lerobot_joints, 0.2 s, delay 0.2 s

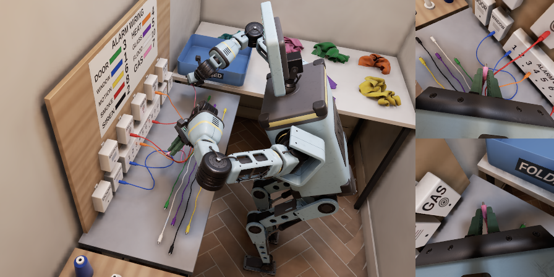R joints 144 43 -123 107 -118 81 -68, 594 -332 904, 45 -45 -77, -71 -71 0, 11. L joints 137 44 -98 124 65 -105 114, 519 256 980, 50 42 -76, 65 -76 0, 11. Torso joints 353. Base. Camera 248 1186 1975, 11 -72 -69, -97 -22 9
{"right_j1.pos": 143.5, "right_j2.pos": 43.5, "right_j3.pos": -123.5, "right_j4.pos": 107.3, "right_j5.pos": -118.0, "right_j6.pos": 81.3, "right_j7.pos": -67.6, "right_grip.pos": 10, "left_j1.pos": 136.8, "left_j2.pos": 44.4, "left_j3.pos": -98.3, "left_j4.pos": 123.6, "left_j5.pos": 64.7, "left_j6.pos": -105.0, "left_j7.pos": 114.4, "left_grip.pos": 10, "t1.pos": 353.4, "forward.pos": 0.0, "left.pos": 0.0, "turn_left.pos": 0.0}

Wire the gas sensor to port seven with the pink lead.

{"right_j1.pos": 144.8, "right_j2.pos": 49.0, "right_j3.pos": -124.8, "right_j4.pos": 108.5, "right_j5.pos": -121.9, "right_j6.pos": 71.6, "right_j7.pos": -80.8, "right_grip.pos": 0, "left_j1.pos": 134.7, "left_j2.pos": 32.0, "left_j3.pos": -97.9, "left_j4.pos": 124.0, "left_j5.pos": 63.6, "left_j6.pos": -101.9, "left_j7.pos": 116.5, "left_grip.pos": 0, "t1.pos": 352.3, "forward.pos": 0.0, "left.pos": 0.0, "turn_left.pos": 0.0}
